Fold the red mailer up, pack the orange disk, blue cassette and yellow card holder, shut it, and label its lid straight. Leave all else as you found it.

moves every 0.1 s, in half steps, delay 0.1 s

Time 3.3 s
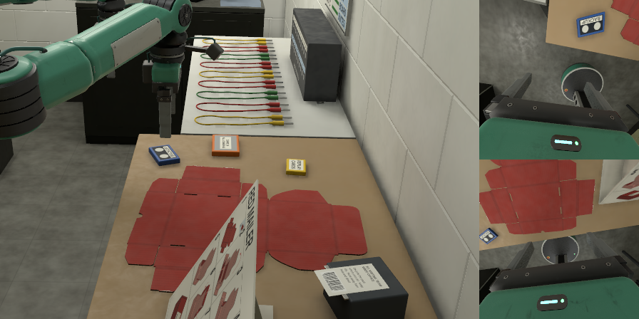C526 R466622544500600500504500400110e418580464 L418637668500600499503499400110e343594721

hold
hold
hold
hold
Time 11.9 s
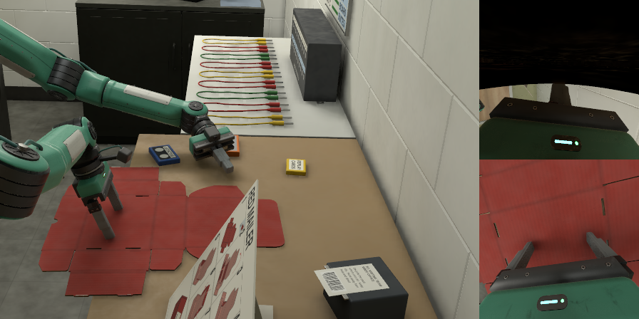C526 R435689559538593502503501400110e414615468 L498683617548529417587486546000e381646673

hold
hold
hold
hold
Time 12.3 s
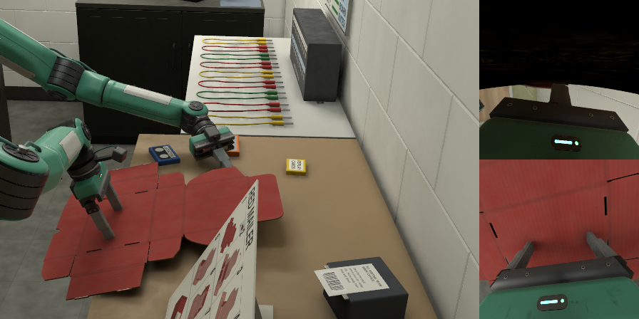C526 R434689559539592502503501400110e414615468 L498683616548529417587486546000e381646673

hold
hold
L499498472
L499500443
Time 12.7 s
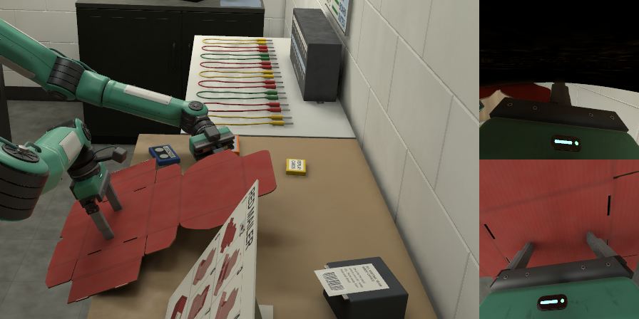C526 R434689559539592502503501400110e414615468 L498683616549529418587486546000e381646672

L499502425
L501500424
L501500428
R497514496498500504500 L500500437
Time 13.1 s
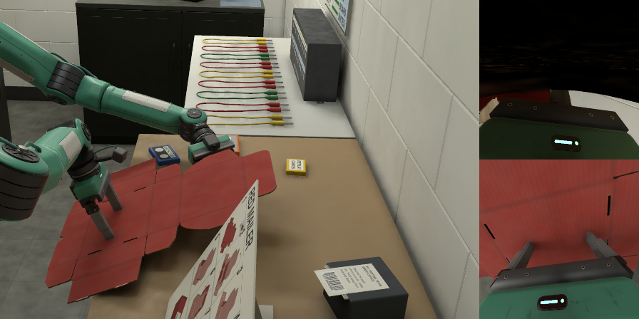C526 R434689559539592502503501400110e414615468 L498683600548529417588486546000e383648666

R497514496498500518500 L498500464
R499512496496500532500 L499498488
R504510497497500540500 L510498497
R508508497497500540500 L521496495500502500500
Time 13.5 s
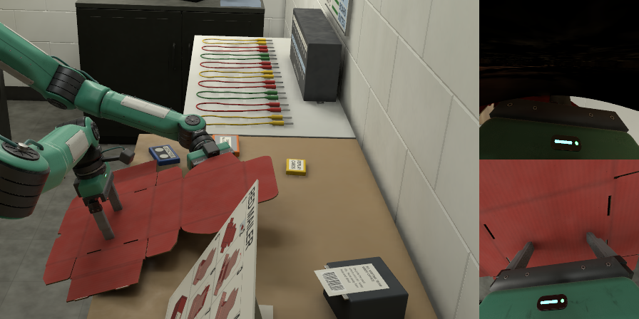C526 R434689559523597501503501400110e414614468 L498684594548529417588486546000e384649663

R520506499497500528500 L527496491
R532506498498500514500 L525498493502502500500
R538508499498500498500 L515498496502502500500
R538508499498500484500
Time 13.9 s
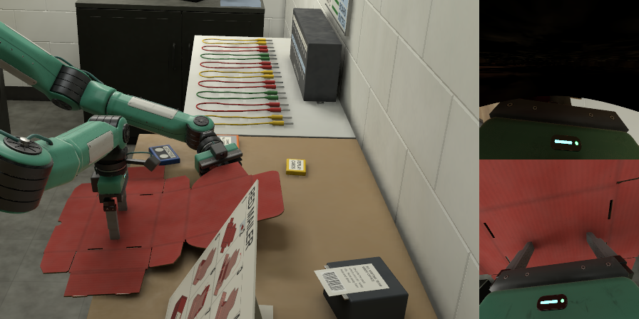C526 R439689559506600501503500400110e415613471 L504683592547529417588486545000e390647658

R529510496499500474500 L498500500
R517512496500502470500
R504512497498502480500
hold
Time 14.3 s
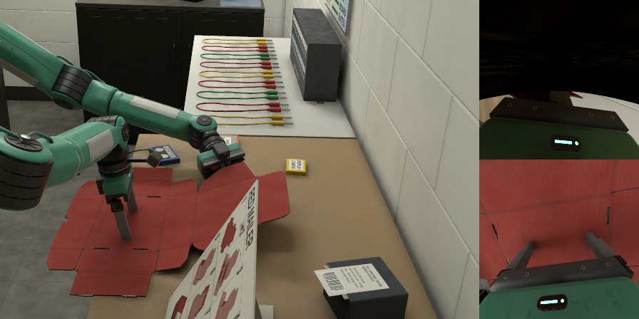C526 R443689560522597501504500400110e415612470 L504684592547529417588486544000e390647658

hold
R500512496500502486500 L488474497500506502500e506486517
R500512496499502474500 L477446491500512504500e506476533
R499512496500500468500 L465422490501518504500e505468541
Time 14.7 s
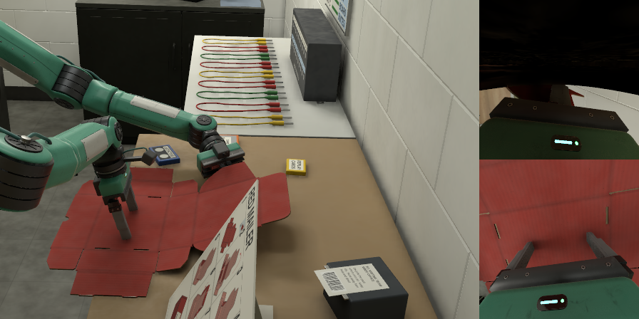C526 R443689560530595501504500400110e415613469 L503680592544529415590487542000e390644662

R499512496500500468500 L451412486501524508500e507462541
R499514496500500468500 L435416488501532510500
R497514496500500468500 L419424490501538512500
R497514496498498469500 L406436492500538514500
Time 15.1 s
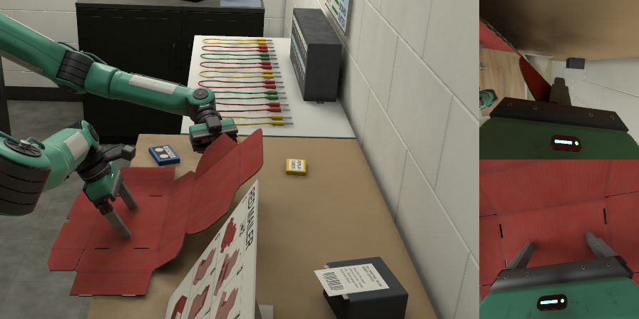C526 R443688559554584502503501400110e414616469 L491662589524532408597492523000e390637672

R496512498499498472500 L398448493498538514500
R494512499499498472500e515486528 L392462497499534512500e481488536
R494510499499498476500e542426564 L391476499501526510500e471494543
R496512498500500486500e537430557 L391492499499516506500e454504547
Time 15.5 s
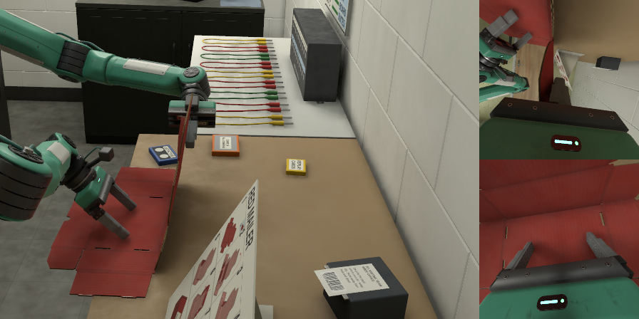C526 R443688560572569503503501400110e418610476 L469652588497533406600501497000e384634682

R499512496498500498500 L397506499
L402520498
L410528497
L426530497
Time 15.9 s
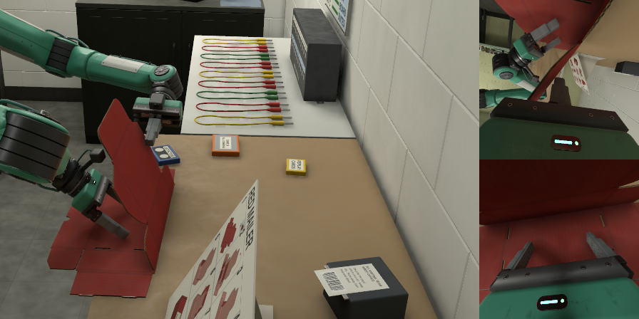C526 R443688560575566503504500400110e420606479 L447655589493533406600502493000e371637692

L448526496
L494504497
L534484498
L573470499
